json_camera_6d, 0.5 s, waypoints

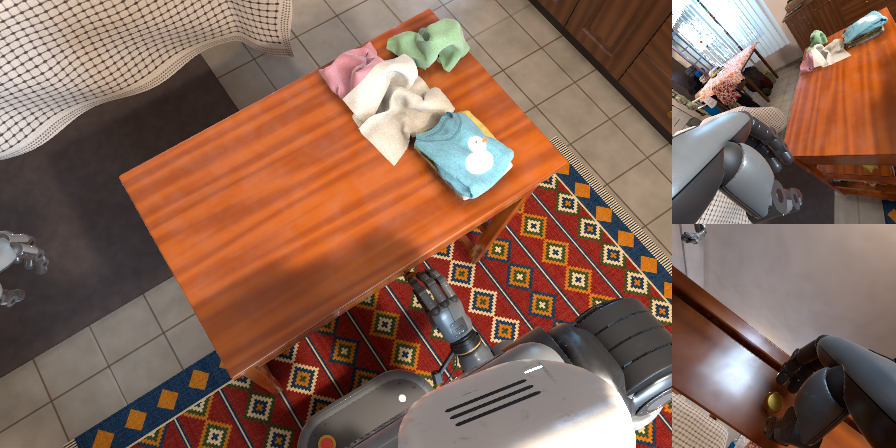R 175 135 1181, -54 -65 54, -16 -54 -82, 39, tips 17 19 123, 26 74 124, 6 75 124, -15 75 121. L -449 81 796, 0 35 94, -37 87 -32, 29, tips 16 -24 123, 26 -69 124, 6 -70 125, -15 -70 121. Base. Camera 1834, -1 -36 -93
{"right": {"position": [0.175, 0.135, 1.181], "rotation": [-0.829, 0.528, -0.185, -0.163, -0.543, -0.824], "gripper": 0.039, "thumb": [0.017, 0.019, 0.123], "index": [0.026, 0.074, 0.124], "middle": [0.006, 0.075, 0.124], "ring": [-0.015, 0.075, 0.121]}, "left": {"position": [-0.449, 0.081, 0.796], "rotation": [0.931, 0.342, -0.129, -0.365, 0.872, -0.325], "gripper": 0.029, "thumb": [0.016, -0.024, 0.123], "index": [0.026, -0.069, 0.124], "middle": [0.006, -0.070, 0.125], "ring": [-0.015, -0.070, 0.121]}, "base": [0.000, 0.000, 0.000]}

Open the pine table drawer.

{"right": {"position": [0.162, 0.117, 1.188], "rotation": [-0.829, 0.528, -0.185, -0.162, -0.543, -0.824], "gripper": 0.038, "thumb": [0.017, 0.019, 0.123], "index": [0.026, 0.074, 0.124], "middle": [0.006, 0.075, 0.124], "ring": [-0.015, 0.075, 0.121]}, "left": {"position": [-0.449, 0.080, 0.796], "rotation": [0.931, 0.341, -0.130, -0.365, 0.872, -0.325], "gripper": 0.030, "thumb": [0.016, -0.024, 0.123], "index": [0.025, -0.069, 0.124], "middle": [0.006, -0.070, 0.125], "ring": [-0.015, -0.070, 0.121]}, "base": [0.000, 0.000, 0.000]}
